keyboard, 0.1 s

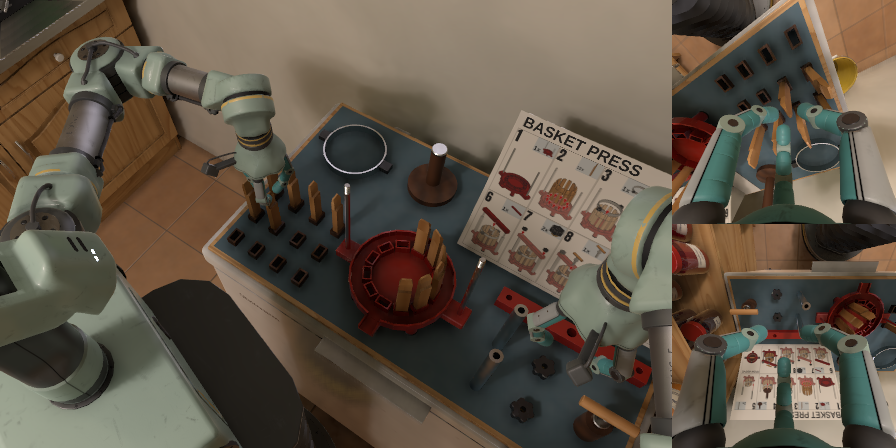R 268 627 220, 0 100 0, -43 0 91, 44, tips 0 -30 146, 26 15 146, -26 15 147. L -152 832 591, 1 100 0, -82 1 57, 22, tips 0 26 146, 13 -8 147, -13 -8 146. Base. Camera 990, -2 85 52, 100 3 0

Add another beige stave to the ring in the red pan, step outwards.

L> d1 f6
